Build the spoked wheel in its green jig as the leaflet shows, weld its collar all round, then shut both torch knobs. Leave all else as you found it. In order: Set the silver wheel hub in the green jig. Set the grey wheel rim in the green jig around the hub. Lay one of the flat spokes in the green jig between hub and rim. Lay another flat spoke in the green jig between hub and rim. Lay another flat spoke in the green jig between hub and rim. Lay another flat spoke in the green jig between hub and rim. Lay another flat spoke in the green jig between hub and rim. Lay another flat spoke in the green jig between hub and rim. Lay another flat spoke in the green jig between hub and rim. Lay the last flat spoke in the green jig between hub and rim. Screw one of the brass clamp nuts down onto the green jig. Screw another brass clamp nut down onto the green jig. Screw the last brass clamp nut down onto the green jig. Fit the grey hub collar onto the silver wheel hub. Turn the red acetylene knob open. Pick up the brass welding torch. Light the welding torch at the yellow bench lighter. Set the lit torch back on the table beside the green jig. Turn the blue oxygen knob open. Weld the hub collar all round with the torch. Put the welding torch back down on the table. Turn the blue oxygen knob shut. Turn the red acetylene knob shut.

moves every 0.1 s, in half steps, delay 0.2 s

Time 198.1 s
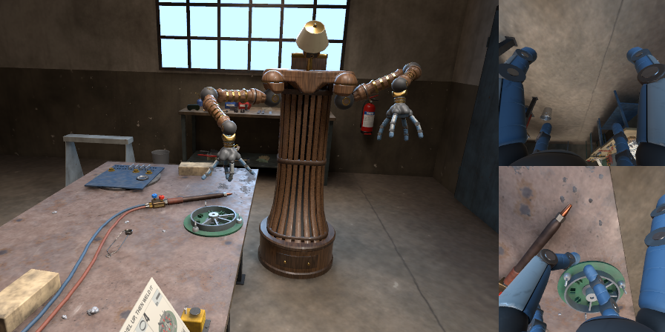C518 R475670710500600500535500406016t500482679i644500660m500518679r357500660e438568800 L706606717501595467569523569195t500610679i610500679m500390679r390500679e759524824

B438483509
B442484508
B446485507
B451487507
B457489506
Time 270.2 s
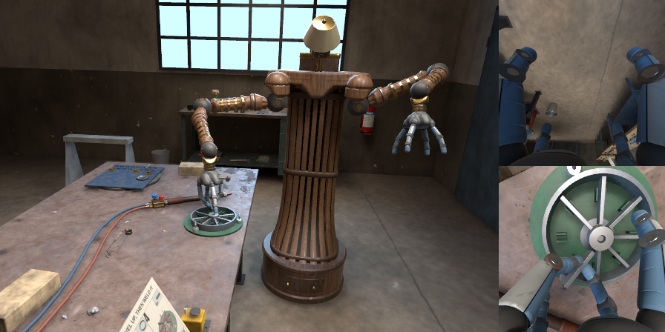C518 R455691662504599487404500471001t500490678i616500677m500511677r384500677e432581766 L697606638498595468574523563195t500610679i610500679m500390679r390500679e759523745

R514472481e505484473
R527486465
R528494461
R523502464
R514510481
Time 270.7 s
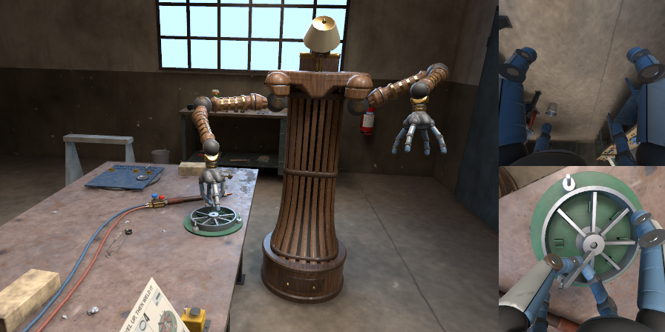C518 R459686656504599487404500471001t500490678i616500677m500511677r384500677e434578760 L697606638498595468574523563195t500610679i610500679m500390679r390500679e759523745

R504516495
R502514501
R502512501
R502510501
R500510503
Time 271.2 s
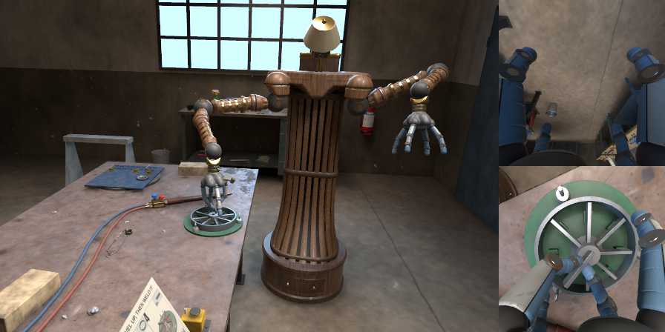C518 R461689653504599487404500471001t500490678i616500677m500511677r384500677e435581757 L697606638498595468574523563195t500610679i610500679m500390679r390500679e759523745

R500510503
R500510503e504502490
R500508503
hold
hold
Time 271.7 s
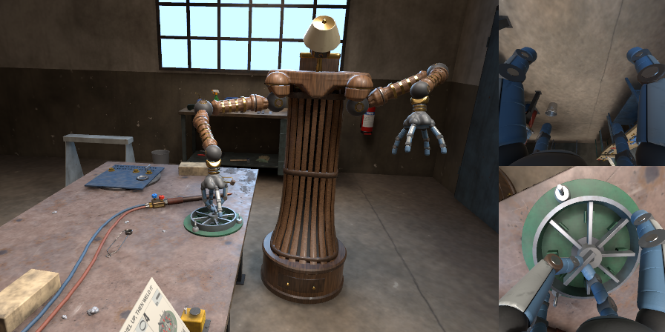C518 R461692653504599486404500471001t500491678i616500677m500511677r384500677e435583756 L697606638498595468574523563195t500610679i610500679m500390679r390500679e759523745

hold
R499500502
R499502502
hold
R502502501
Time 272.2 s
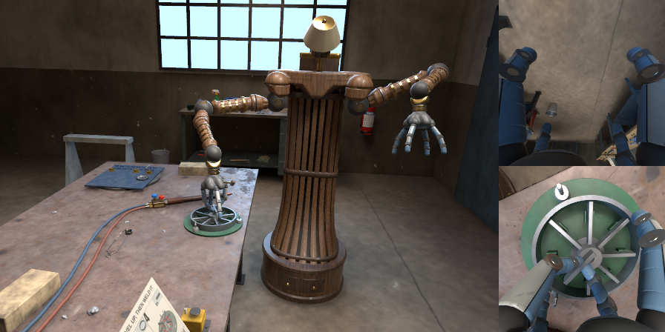C518 R461692653504599486404500471001t500491678i616500677m500511677r384500677e435583756 L697606638498595468574523563195t500610679i610500679m500390679r390500679e759523745

hold
hold
R496486507
R490474515
R478476531 L500498503
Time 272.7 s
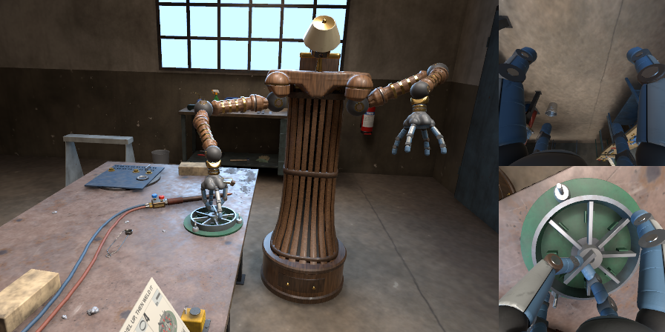C518 R461692653504599486404500471001t500490678i616500677m500511677r384500677e435583756 L697606638498595468574523563195t500610679i610500679m500390679r390500679e759523745

R472486545
R474498539
R486506525e497498513
R494506510
hold
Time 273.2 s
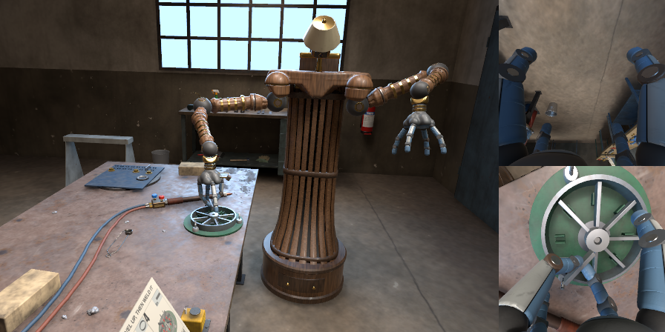C518 R455689662504599486404500471001t500490678i616500677m500511677r384500677e432580766 L697606638498595468574523563195t500610679i610500679m500390679r390500679e759523745

hold
hold
R502504504500502500500
R502512504500504500500
R502514504
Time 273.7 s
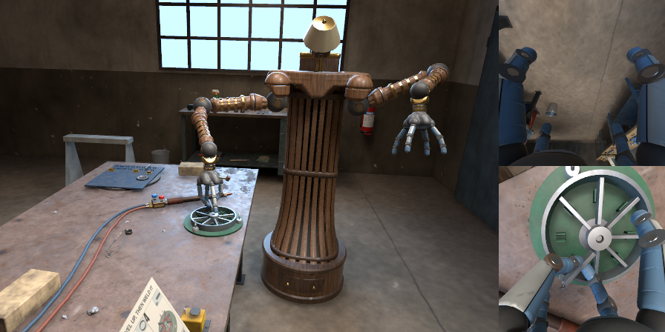C518 R454690662504599487404500471001t500490678i616500677m500511677r384500677e432580766 L697606638498595468574523563195t500610679i610500679m500390679r390500679e759523745

R502510501
R500508500
R501506498
R503506500
R502508501
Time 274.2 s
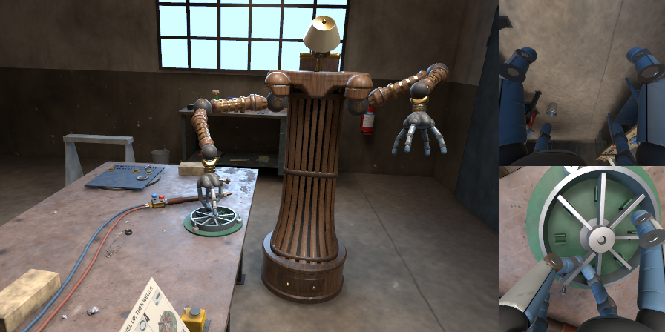C518 R454694662504599487404500472001t500490678i616500677m500511677r384500677e433582766 L697606638498595468574523563195t500610679i610500679m500390679r390500679e759523745

R500508503
R502506501
R502504501
hold
R500498503
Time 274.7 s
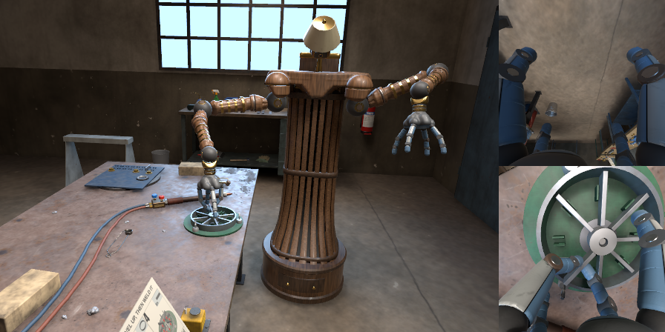C518 R455696661504599487404500472001t500490678i616500677m500511677r384500677e433584765 L697606638498595468574523563195t500610679i610500679m500390679r390500679e759523745

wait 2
R502504501
R502510501
R500514503
R500514503e502506494
R500512503e503504487
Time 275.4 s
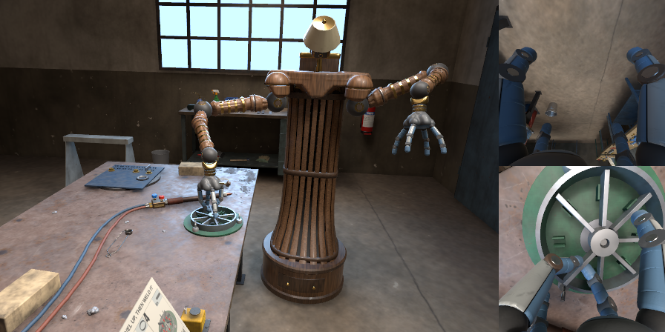C518 R455698662504599487404500472001t500490678i616500677m500511677r384500677e433585765 L697606638498595468574523563195t500610679i610500679m500390679r390500679e759523745

R500510500
hold
R500502503
R500502503
hold
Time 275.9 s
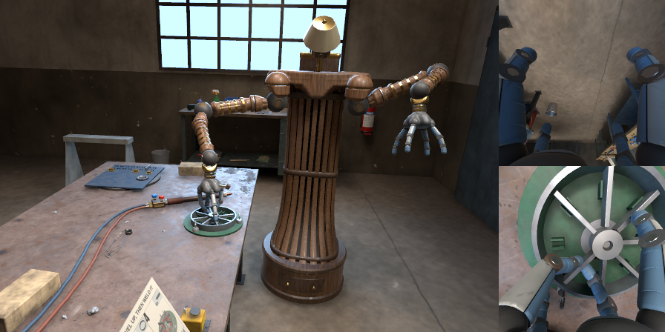C518 R455701662504599486404500472001t500490678i616500677m500511677r384500677e433587764 L697606638498595468574523563195t500610679i610500679m500390679r390500679e759523745

Rt500519488m500472481
Rt500507496m500490494
Rt500499500m500501500
hold
Rt500499499m500501499
Rt500498499m500502499
Rt500497499m500503499
Rt500497500m500503500
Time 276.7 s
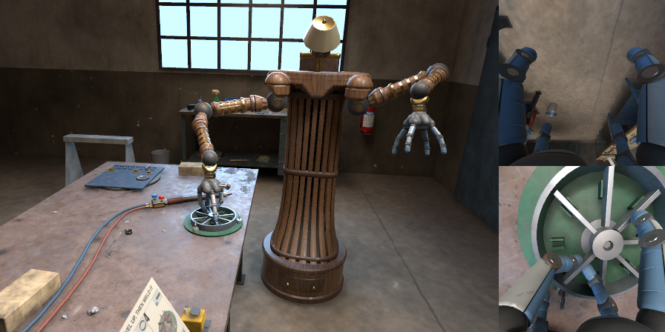C518 R455701662504599487404500472006t500488678i616500677m500513678r384500677e433587764 L697606638498595468574523563195t500610679i610500679m500390679r390500679e759523745

Rm500501500
hold
hold
R500480500
R500456500t500501500
R500428503t500499500i512500494m500501501r488500494e495458506
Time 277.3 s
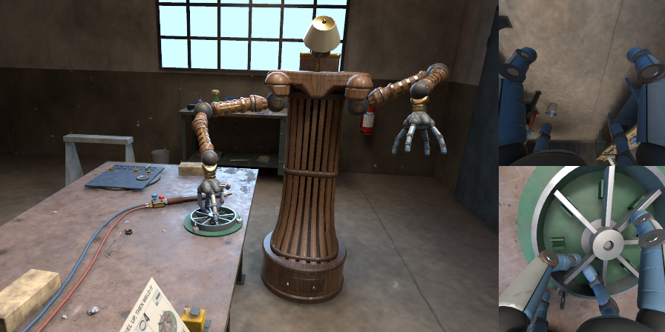C518 R455701662504599487404500472011t500485678i616500677m500516677r384500677e433587764 L697606638498595468574523563195t500610679i610500679m500390679r390500679e759523745

R500410503i519500489r483500491e495444506
R502402501t500498501i523500486r483500490e496442507 Le500500494
R502406501i516500489m500501501r484500489e498446509
R499426502i511500491r486500489
R500450500t500499500i506500494r489500492
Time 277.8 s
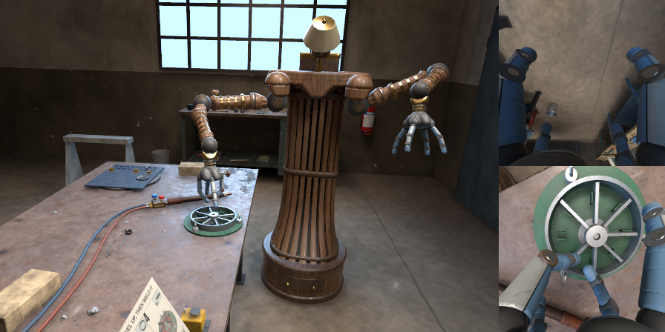C518 R455681662504599486404500472013t500484678i633500668m500517678r369500669e432575767 L697606638498595468574523563195t500610679i610500679m500390679r390500679e759523745

R500476500i505500496r494500495
hold
R500498503r499500499
hold
hold
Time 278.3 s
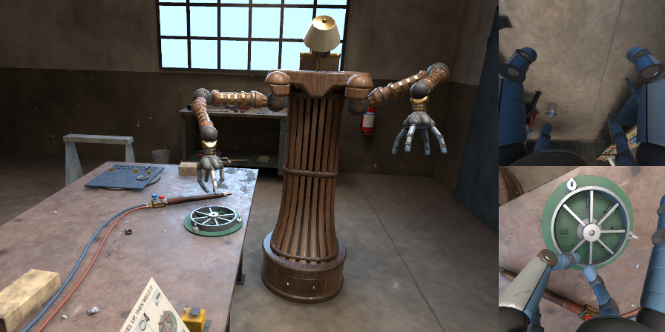C518 R455670662504599487404500472016t500482679i646500657m500518679r355500658e432568769 L697606638498595468574523563195t500610679i610500679m500390679r390500679e759523745

B496499501
B488498503
B480496505
B472494507
B464492510
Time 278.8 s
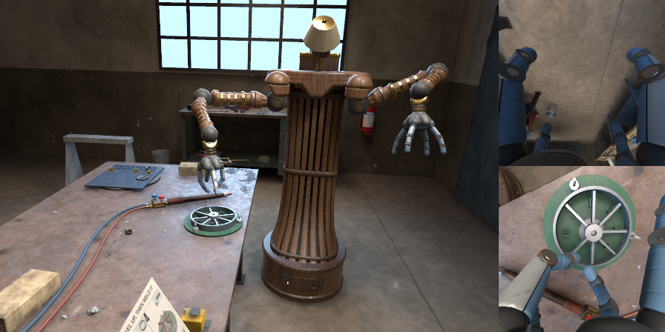C518 R456670664504599487404500472016t500482679i646500658m500518679r354500658e432568770 L698607641498595468574523563195t500610679i610500679m500390679r390500679e759523748

B457490512
B451489513
B446488514
B441487515
B437487516
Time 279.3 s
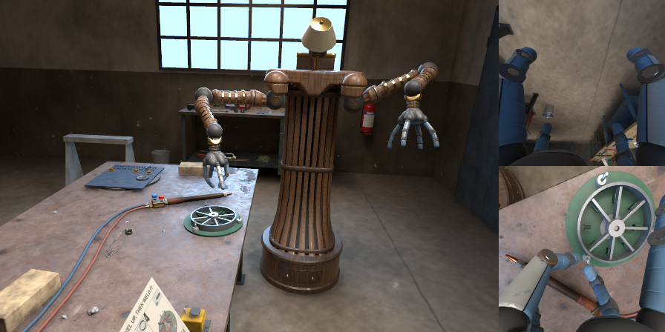C518 R460670681505599487405500468016t500482679i646500658m500518679r354500658e432568785 L704606670500595468571523566195t500610679i610500679m500390679r390500679e760523776

B435486517
B434485518
B433485518
B433485517
B434485517
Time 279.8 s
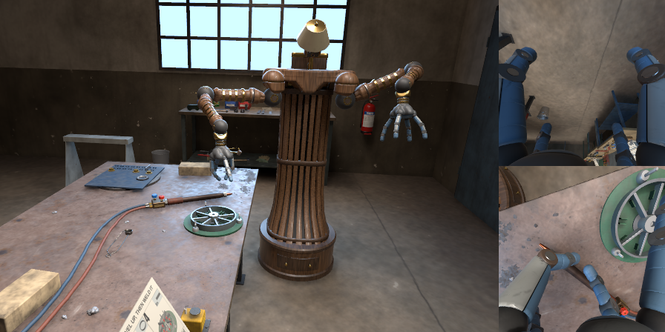C518 R467670712506599487408500461016t500482679i646500658m500518679r354500658e431568815 L711606717502595468566523571195t500610679i610500679m500390679r390500679e759523831

B436486517
B440487516
B445488515
B450489513
B456490511
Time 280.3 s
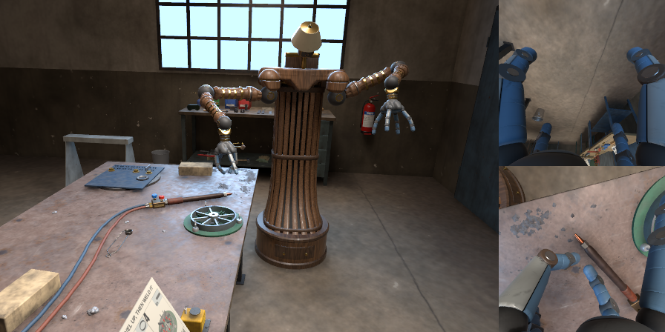C518 R471669736506599487410500456016t500482679i646500658m500518679r354500658e429568835 L713606756504595468562523575195t500610679i610500679m500390679r390500679e756523867

R500500500 B463492510
B470494509
B477495506
B486497503
B494499501
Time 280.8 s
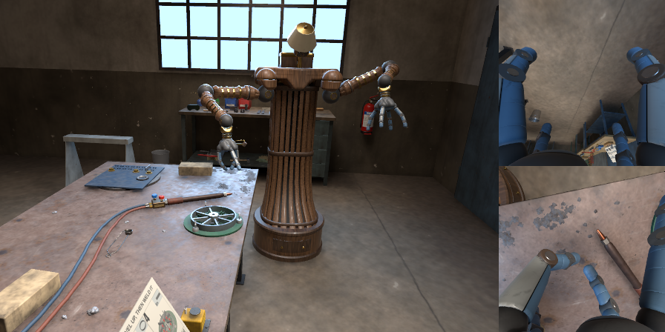C518 R472670753507599488412500452016t500482679i646500658m500518679r354500658e427568852 L714606783505595468559523577195t500610679i610500679m500390679r390500679e752523900

B496495501
B492484503
B486473504
B480463505
B475454506
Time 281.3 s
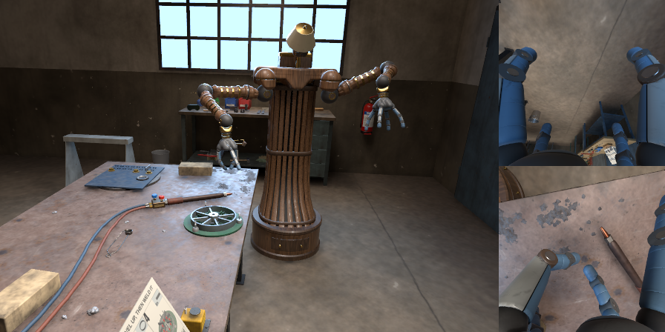C518 R469670755506599488413500451016t500482679i646500658m500518679r354500658e421568855 L710607787505595468558523578195t500610679i610500679m500390679r390500679e745523906

B472448507
B471447508
B472447508
B474450507
B477456506
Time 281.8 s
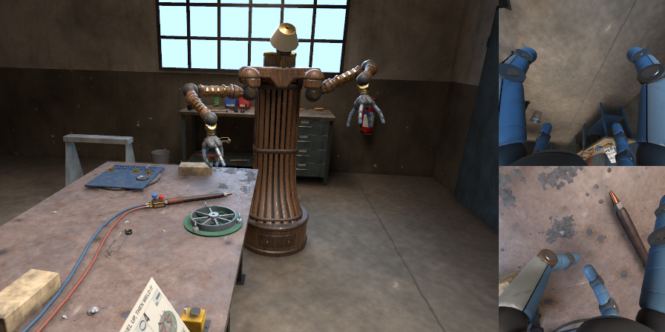C518 R446670766507599488414500449016t500482679i646500658m500518679r354500658e400568863 L686606804506595468556523579195t500610679i610500679m500390679r390500679e723523921

B481465505
B486474504
B492486502
hold
hold
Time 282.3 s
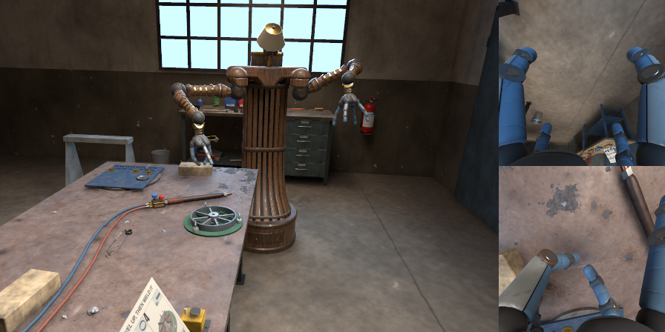C518 R428670773508599488415500447016t500482679i646500658m500518679r354500658e378568869 L668606816507595468555523580195t500610679i610500679m500390679r390500679e700523934

hold
hold
hold
hold
hold
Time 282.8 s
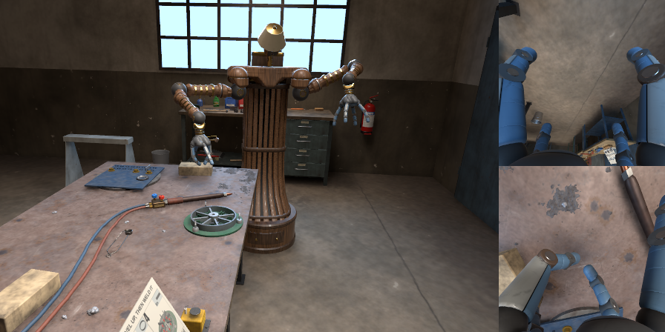C518 R429670773507599488415500447016t500482679i646500658m500518679r354500658e378568870 L669606815507595468555523580195t500610679i610500679m500390679r390500679e699523935

hold
hold
hold
R481500513500504500500
R456502526500508500500
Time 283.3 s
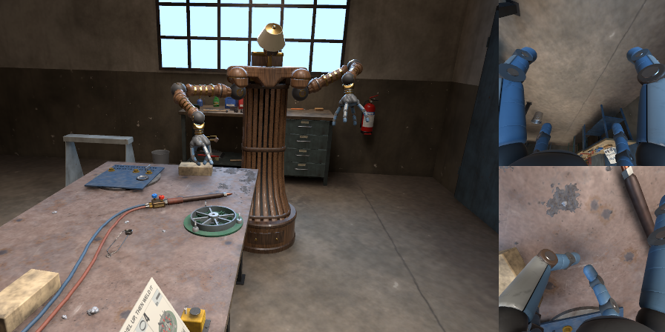C518 R428670773507599488415500447016t500482679i646500658m500518679r354500658e377568870 L668606816507595468555523580195t500610679i610500679m500390679r390500679e699523935

R426504542500512500500e476498556
R403504554500516500500e471496573
R390506560500518500500e472498581
R387508563500520500500e475500584
R387506563500520500500e479500582
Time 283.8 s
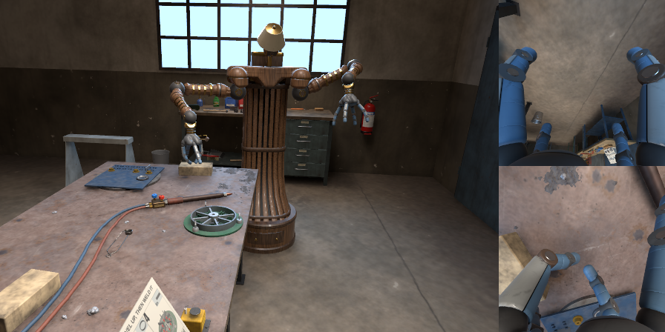C518 R410671783506599488410500457016t500482679i646500658m500518679r354500658e373568882 L668606816507595468555523580195t500610679i610500679m500390679r390500679e699523935

R385506562500520500500e484500576
R385508562500522500500e488504572
R385506562500522500500e492500567
R387506563502520501500
R386506565502520501500
